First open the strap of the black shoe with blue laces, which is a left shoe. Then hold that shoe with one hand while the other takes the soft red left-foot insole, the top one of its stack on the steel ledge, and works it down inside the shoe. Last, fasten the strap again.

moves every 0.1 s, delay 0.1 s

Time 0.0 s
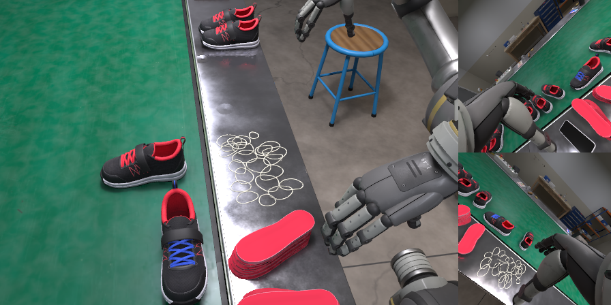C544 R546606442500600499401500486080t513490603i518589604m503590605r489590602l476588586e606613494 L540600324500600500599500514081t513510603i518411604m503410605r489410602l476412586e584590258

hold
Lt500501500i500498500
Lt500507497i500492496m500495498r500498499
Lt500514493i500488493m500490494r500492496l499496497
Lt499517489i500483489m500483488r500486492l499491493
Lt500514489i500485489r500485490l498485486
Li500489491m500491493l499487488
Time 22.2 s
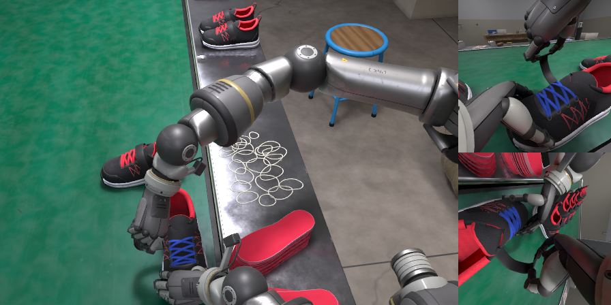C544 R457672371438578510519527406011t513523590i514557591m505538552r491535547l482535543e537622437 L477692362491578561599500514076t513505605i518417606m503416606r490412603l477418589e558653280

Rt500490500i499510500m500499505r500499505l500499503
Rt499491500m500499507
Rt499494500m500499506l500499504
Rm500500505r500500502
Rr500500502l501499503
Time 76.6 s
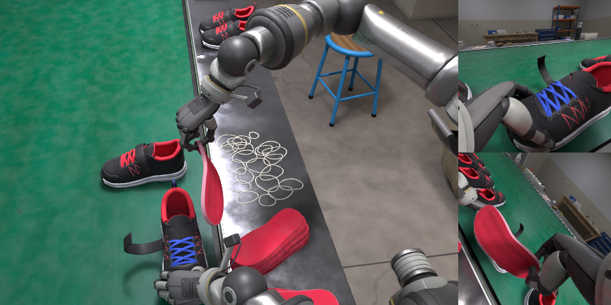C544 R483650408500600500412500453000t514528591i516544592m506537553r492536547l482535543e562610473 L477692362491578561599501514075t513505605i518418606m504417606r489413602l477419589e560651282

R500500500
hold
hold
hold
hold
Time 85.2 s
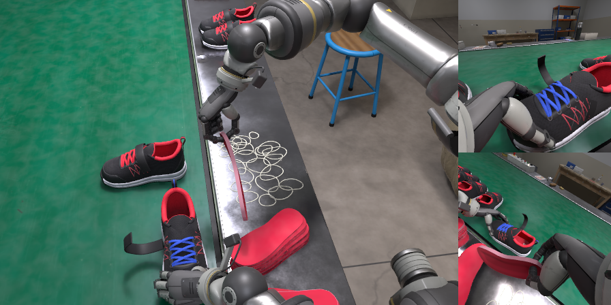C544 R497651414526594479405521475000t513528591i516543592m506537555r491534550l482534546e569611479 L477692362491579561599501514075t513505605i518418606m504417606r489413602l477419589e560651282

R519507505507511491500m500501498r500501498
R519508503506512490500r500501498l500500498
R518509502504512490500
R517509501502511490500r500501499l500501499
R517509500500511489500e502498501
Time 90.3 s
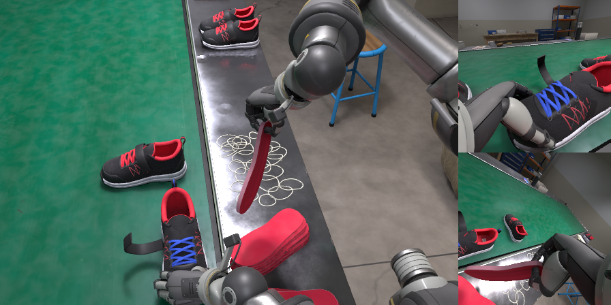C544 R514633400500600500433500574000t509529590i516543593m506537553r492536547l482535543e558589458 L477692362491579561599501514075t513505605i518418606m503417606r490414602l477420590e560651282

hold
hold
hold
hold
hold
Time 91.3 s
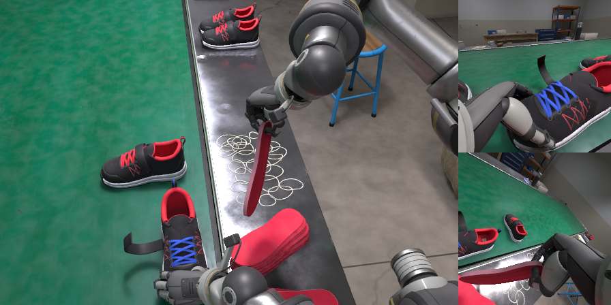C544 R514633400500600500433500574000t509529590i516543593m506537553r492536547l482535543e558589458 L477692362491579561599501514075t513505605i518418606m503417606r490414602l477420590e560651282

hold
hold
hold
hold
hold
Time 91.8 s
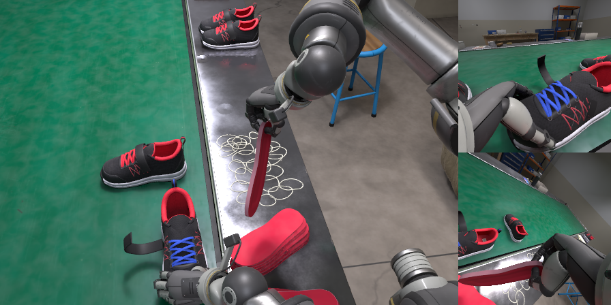C544 R514633400500600500433500574000t509529590i516543593m506537553r492536547l482535543e558589458 L477692362491579561599501514075t513505605i518418606m503417606r490414602l477420590e560651282

Lm500511500r500506501l501501500
hold
hold
Ll501499500
hold
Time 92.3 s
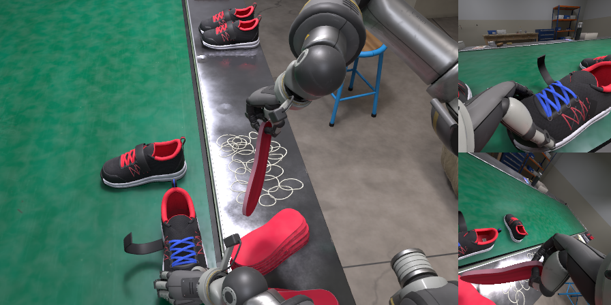C544 R514633400500600500433500574000t509529590i516543593m506537553r492536547l482535543e558589458 L477692362491579561599501514075t513505605i518418606m504417606r489414602l478420590e560651282

Ll500501500
R500501500500501499500 Ll500501500
R501502499500502497500 Ll500499500
R502504498500504493500 Ll500500501
R503506498500505489500
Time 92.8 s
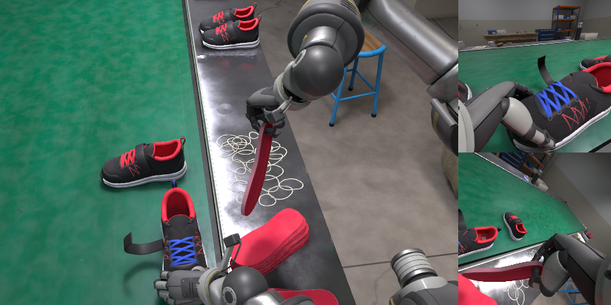C544 R515633400503600500435502576000t509529590i516542593m506537553r492536547l482535543e558589457 L477692362491579561599501514075t513505605i518418606m504417606r489414602l478418589e560651282

R503507498500506488500
R504508498500507487500 Ll499502501
R504508498500507486500
R504508497500507486500
R504508497500507487500
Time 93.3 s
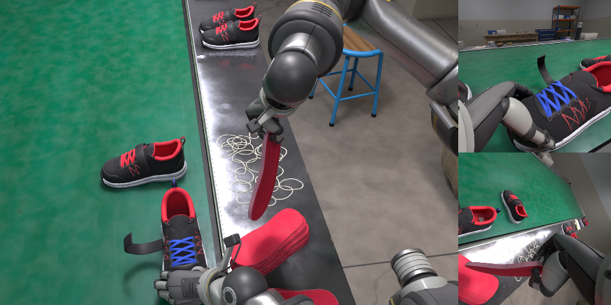C544 R518637399528596498447517583000t509529590i516542592m506537553r492536547l482535543e553591453 L477692362491579561599501514075t513505605i517418606m504417606r489414602l477420590e560651282

R504508498500507487500e494501491
R504509499500507487500e495498490
R503508498500507487500e495498489
R503508498500507487500e496497489
R503509499500507487500e495498488
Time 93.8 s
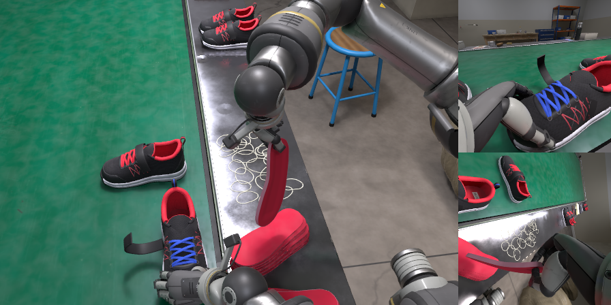C544 R521641397550586493465528589000t508529590i516542592m506537553r492536547l482535543e550591447 L477692362491578561599501514075t513505605i517418606m504417606r489414602l477420590e560651282

R503510499500507487500e494500488
R502510499499507487500e496500491 Ll501501500
R502512499497507488500e496504495
R503516500492506491500
R503519501489506494500 Ll500499500
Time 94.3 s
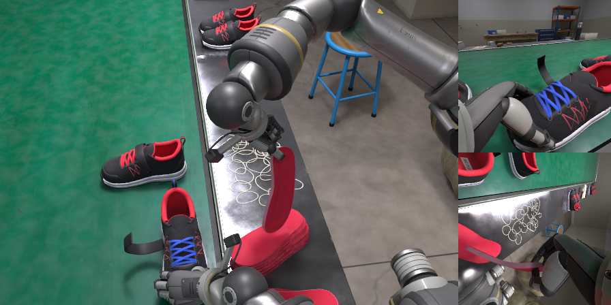C544 R523647397568572482484537591000t508529591i516541591m506537553r492536547l482535543e548591442 L478692362491579561599501514075t513505605i517418606m503417606r489414602l478420590e560651282

R502520502488507495500
R501521501487506495500
R499521501487506495500 Ll500502501
R499519502488506495500
R500515501491505496500
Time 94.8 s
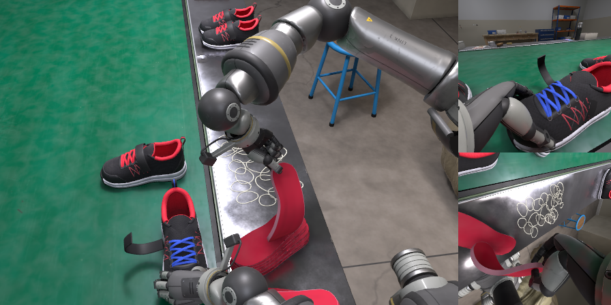C544 R524658397571557459500559581000t508528591i516541591m506537553r492536547l482535543e548601451 L477692362491578561599501514075t513505605i517418606m504417606r489414602l478419589e560651282

R500510500494503498500
Rt507513493
hold
R499500500500500500500
hold
R500501500
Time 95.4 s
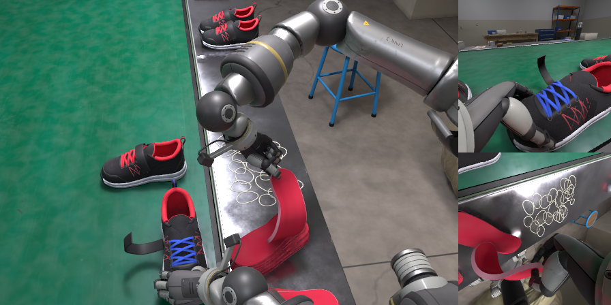C544 R524661397571552452504565576000t508528591i516541590m506537553r492536547l482535543e548606454 L477692362491579561599501514075t513505605i517418606m504417606r489414602l478419590e560651282

hold
R500498500
R500491501499500499500
R500484501497500499500e504492502
R501480500496500499500
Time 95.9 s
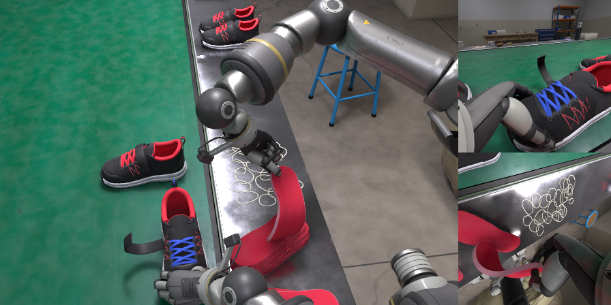C544 R524658397571551451505566575000t508528591i516541590m506537553r492536547l482535543e548605454 L477692362491578561599501514075t513505605i517418606m504417606r489414602l478419590e560651282

R502481499496500498500
R502486496496500498500
R502493494496500499500
R503501491497500499500
R504510490498500499500
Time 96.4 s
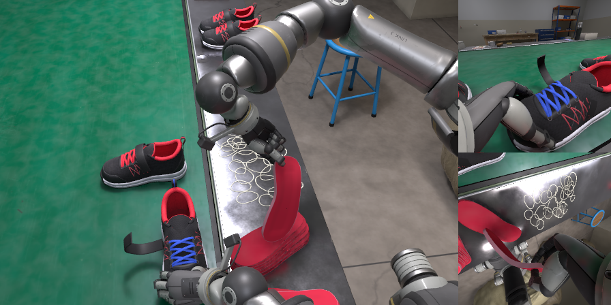C544 R525651395572545448506571570000t509528591i516541590m506537553r492536547l482535543e550603455 L477692362491579561599501514075t513505605i517418606m504417606r489414602l477419590e560651282

R503518491498500499500
R501524495497500499500
R500528499
R499528502498500499500e498511501
R499524505498500499500
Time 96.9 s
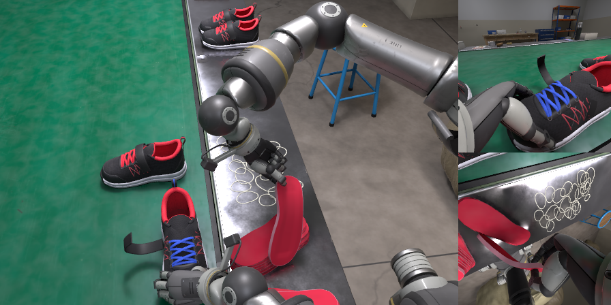C544 R526663392573542446508574567000t509528591i516541590m506537553r492536547l482535543e548608455 L477692362491579561599501514075t513505605i517418606m504417606r489414602l477419590e560651282

R498518505498500500500
R498512504t507514493
R499506502 Lt499459498i498521501m500510500r501506501l501501500
hold
R500501501
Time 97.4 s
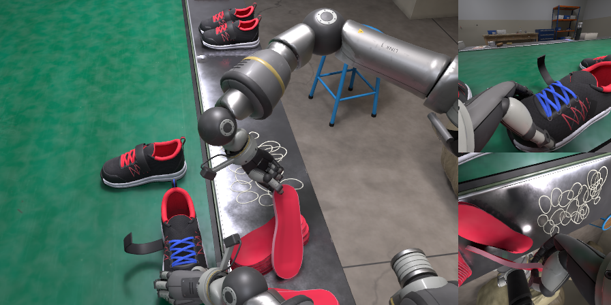C544 R526670394573540445508575566000t509528591i516541590m506537553r492536547l482535543e548612456 L477692362491579561599501514075t513505605i517418606m504417606r489414602l478420590e560651282

Ll500499500
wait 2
R499503501500499500500 Ll500501501
R498507504500497500500
R496512507500495500500
R495516509500494500500 Ll500499500
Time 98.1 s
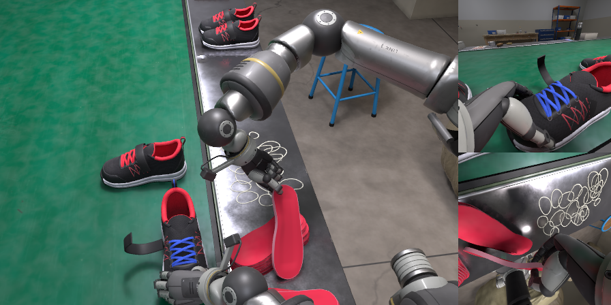C544 R525671395574540447506575566000t509528591i516541590m506537553r492536547l482535543e547613455 L477692362491578561599501514075t513505605i517418606m503417606r489414602l478419589e560651282

R495517509500494500500
R495518509500493500500
R496516509500494500500 Ll499502501
R497514508499495499500
R497513507499496499500e497504496
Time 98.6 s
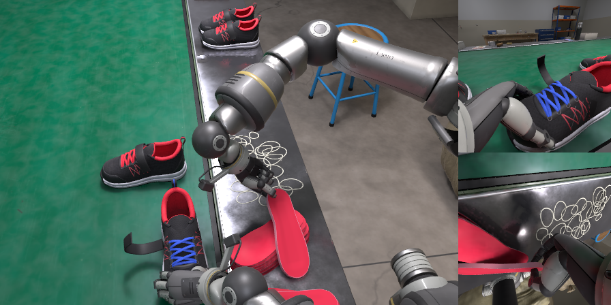C544 R523680400580540456499575566000t509528591i516541590m506537553r492536547l482535543e546618453 L477692362491578561599501514075t513505605i517418606m503417606r489414602l478419589e560651282

R498513507499496499500
R498513507499496500500
R498513507499496500500
R498511505499497500500
R498508504499498499500
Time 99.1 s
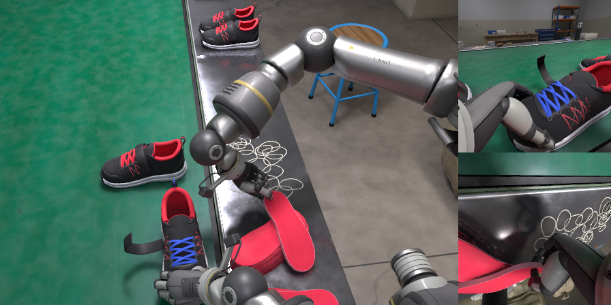C544 R522687404584538462494577564000t509528592i516541590m506537553r492536547l482535543e544621452 L478692362491579561599501514075t513505605i517418606m503417606r489414602l477419590e560651282

R499504502
R499502501500499500500
hold
R500500500
hold
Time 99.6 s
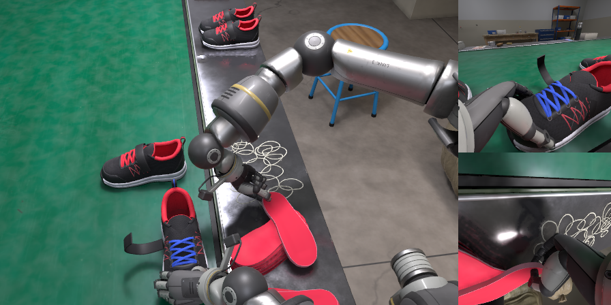C544 R522690405585538464493577563000t509528592i516541590m506537553r492536547l482535543e544622451 L477692362491578561599501514075t513505605i517418606m503417606r489414602l477419590e560651282

hold
R499501502
R498501504
R498502505
R498502505 Lt498459498i500521501l501502501
hold
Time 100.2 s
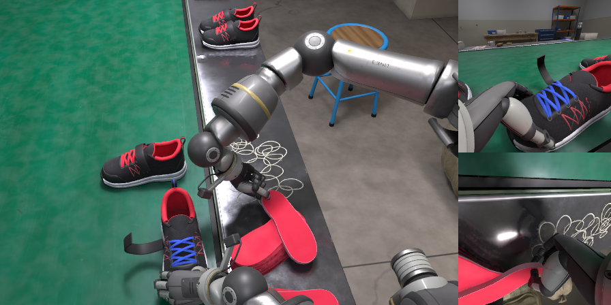C544 R521690407585538464493577563000t509528592i516541590m506537553r492536547l482535543e544623452 L477692362491578561599501514075t513505605i517418606m503417606r489414602l477419590e560651282

R499500501
hold
R500500500
hold
R500501500t506509495i501497497m500500502r500499501l500500501
Rt505500498i499508500m499500504r500497503l500499503
R500502500t505494499i498516501m499499508r500498507l501497505
Rt505492500i497517502l501498505
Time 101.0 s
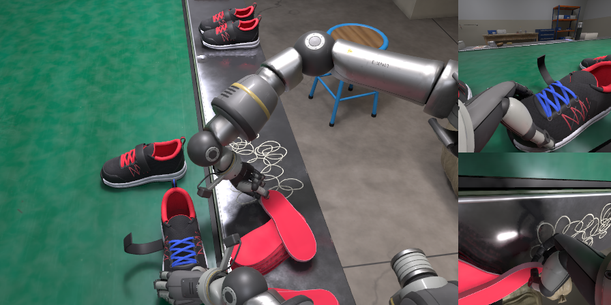C544 R521690408585538464493577563000t510528591i517543590m506537555r492535548l481535544e544623452 L477692362491578561599501514075t513505605i517418606m504417606r490414602l478419589e560651282

Rm500500505r500500504
R498501500t500497500i499504500l500500502
R494500503r500500501
R489499506i500499500r500500501l500500501
R487499507
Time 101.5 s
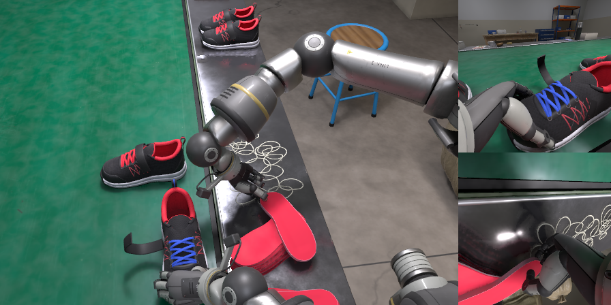C544 R520690408585537464493577563014t514521590i514559591m505537562r492534555l482533549e544623452 L477692362491578561599501514075t513505605i517418606m504417606r490414602l478419589e560651282

R487499507
R487498507
R488498507
R492499505
hold
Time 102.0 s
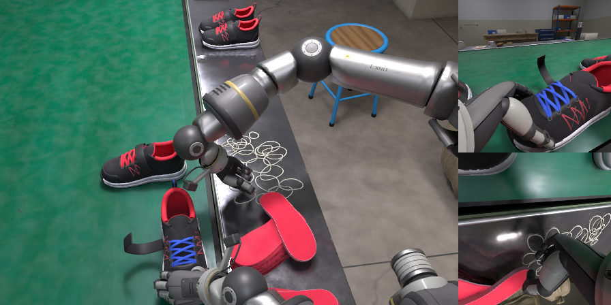C544 R513689412585537464493577563014t514521590i514558592m505537562r492534555l482533550e543625448 L477692362491578561599501514075t513505605i517418606m504417606r490414602l478419589e560651282

hold
hold
R500496501500499506500t500497500i500504500
R500489503499497513500t500496500e510480518
R501482506499496521500
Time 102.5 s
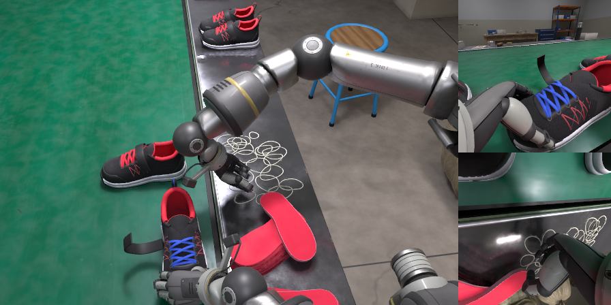C544 R512688413583543465487577563016t514519590i514560592m505537562r492534555l482533550e543624450 L477692362491578561599501514075t513505605i517418606m504417606r490414602l478420590e560651282

R501479507499495526500
R501477507498494528500
R501477507498494528500 Lt499459498r500507502l500501501
R502478507499494528500
R503480507499493527500
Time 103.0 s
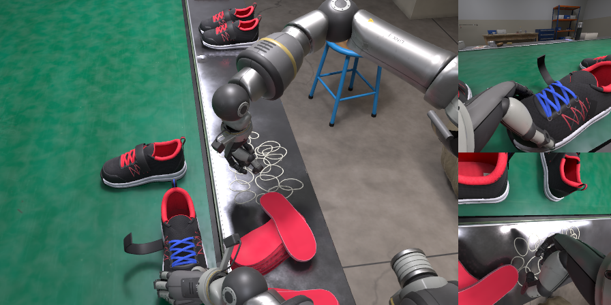C544 R512677417555578470445561557020t514517590i514562592m505537562r492534555l482533550e557612468 L477692362491578561599501514075t513505605i517418606m504417606r489414603l478420590e560651282

R503486505498487522500 Lr501505501
R503493502498480517500
R503498500498476513500
R503499500498474511500
R503500501499473511500
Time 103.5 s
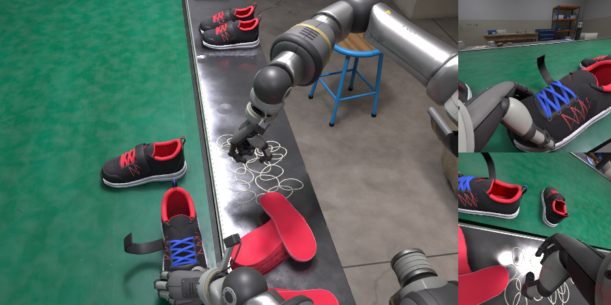C544 R513672419532593481412537530020t514517590i514562592m505537562r492534555l482533550e571613481 L477692362491578561599501514075t513505605i517418606m504417606r490414603l478420590e560651282

R503500500499473512500
R503501500499474512500
R504501500499474511500
R504500500498473511500
R504500501498473511500
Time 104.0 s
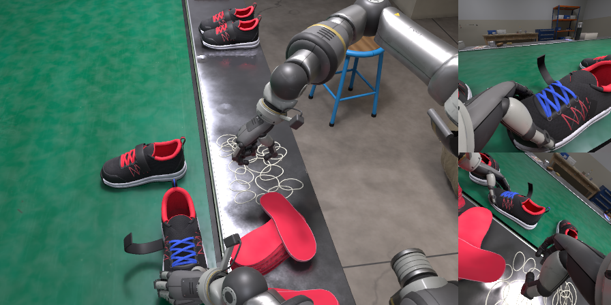C544 R514672420518598492403516480020t514517590i514562592m505537562r492534555l482533550e581618487 L477692362491579561599501514075t513505605i517418606m504417606r490414603l478420590e560651282

R504501501499474512500
R504502500499474512500
R504502500499473511500
R503502501498473511500 Lt500459498
R504506500494473508500
